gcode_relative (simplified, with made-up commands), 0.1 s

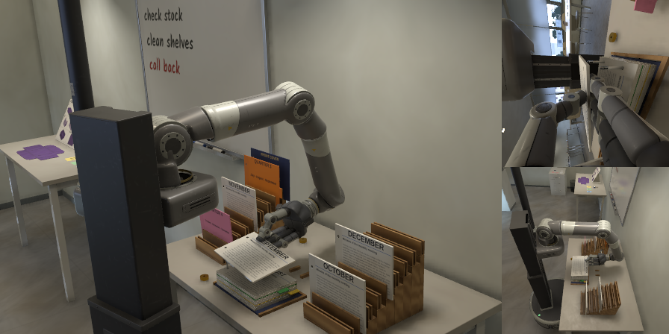R 364 -48 134, -93 24 -27, 27 -6 -96, 0, tips 0 -9 174, 30 11 189, 0 14 190, -30 17 190. Base. Camera -889 -1152 861, 71 64 -28, 66 -75 -6

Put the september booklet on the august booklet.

G91 G1 X0.6 Y0.6 Z-2.0 A-0.7 B1.3 C0.2 S0.5
